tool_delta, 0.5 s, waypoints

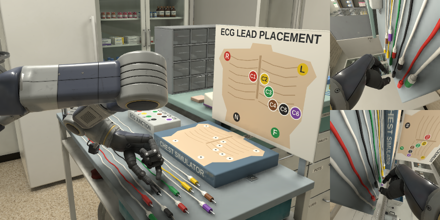R -33 388 658, 44 57 -69, 86 -6 50, 4, tips 15 33 124, 16 60 125, 6 44 75, -10 40 66, -21 39 60. L -378 387 1241, -39 57 72, -86 5 -51, 4, tips 15 -33 124, 16 -60 125, 6 -44 75, -10 -40 66, -22 -39 60. Base. Camera 422, 0 31 95, 100 1 0

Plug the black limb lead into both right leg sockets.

R507499505500500500501t500500500i500501500m500500500r500500500l500500500 L508499504500500500501t500500500i500499500m500500500r500500500l500500500 B500500500
